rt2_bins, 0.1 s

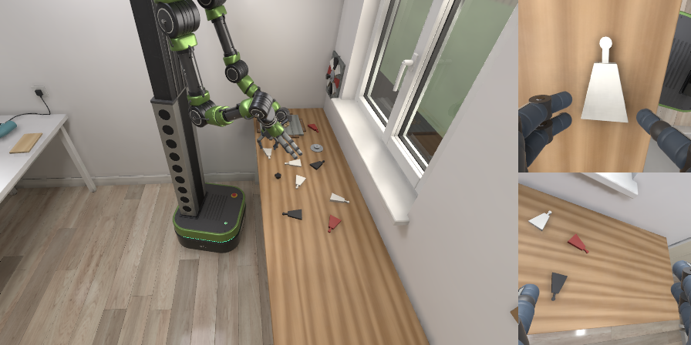R 548 -397 387, 66 -25 -71, 27 -81 53, 126, tips 0 -75 146, 12 74 147, -12 74 147. L 401 73 42, -1 0 -100, -98 -20 1, 63, tips 0 40 145, 12 -40 147, -12 -40 147. Base. Camera 546 -1305 1092, -10 73 -67, 99 15 1

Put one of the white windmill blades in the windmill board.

0 128 128 128 128 128 128 0 128 128 128 128 128 128 128 128 128 128 128 122 128 128 128 139 128 125 128 128 131 128 128 131 128 128 128 128
